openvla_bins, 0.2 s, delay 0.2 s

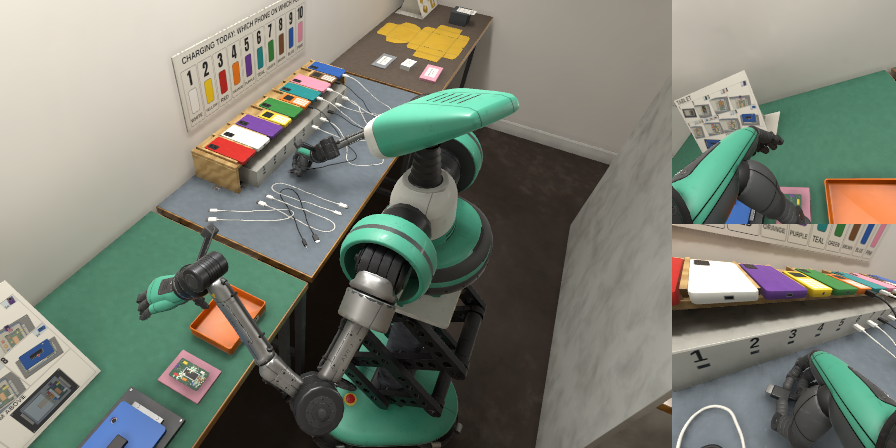R -154 -191 1574, -47 70 54, -28 -70 66, 4, tips 18 33 106, 18 60 108, 6 44 68, -9 40 60, -21 40 55. L -348 175 934, -5 56 83, 100 6 2, 96, tips 15 12 123, 21 -106 124, 4 -106 125, -13 -107 122, -28 -104 102. Base. Camera 1014, 6 -70 -72

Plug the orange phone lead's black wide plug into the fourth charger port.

136 105 140 126 155 157 0 128 128 128 128 128 128 128 128 127 128 128 128 128 129 127 128 128 128 128 128 128 255 128 128 128 128 128 128 128 128 128 128 128 128 128 128 128 128 128 128
